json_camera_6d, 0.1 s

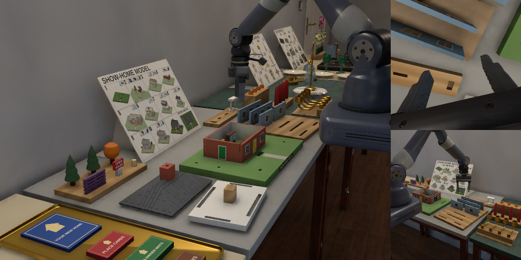R 170 -130 1656, 1 95 30, 9 29 -95, 71. Base. Camera 509, -1 -95 -30
{"arm": {"position": [0.170, -0.130, 1.656], "rotation": [0.996, -0.036, 0.081, 0.088, 0.295, -0.952], "gripper": 0.071}, "base": [0.000, 0.000, 0.000]}

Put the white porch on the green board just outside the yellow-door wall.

{"arm": {"position": [0.167, -0.147, 1.707], "rotation": [0.996, 0.017, -0.088, -0.089, 0.304, -0.948], "gripper": 0.071}, "base": [0.000, 0.000, 0.000]}
